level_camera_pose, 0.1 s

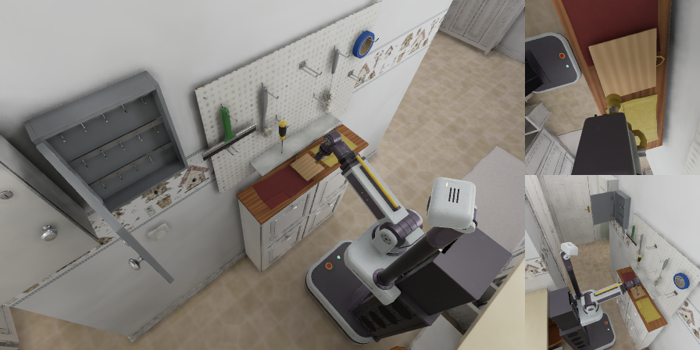R 287 1206 903, -21 98 3, -62 -16 77, 40. Camera 1302, 0 83 56, 100 0 0
R572801476479598503438484577040

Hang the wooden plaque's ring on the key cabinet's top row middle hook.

R571803476479598503438484577040
